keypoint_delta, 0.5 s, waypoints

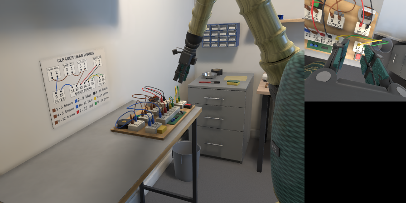R 133 304 1321, -32 93 17, 46 -1 89, 40. Camera 499, -2 31 95, 100 6 0

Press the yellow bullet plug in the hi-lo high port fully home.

R488455482488494506488494506
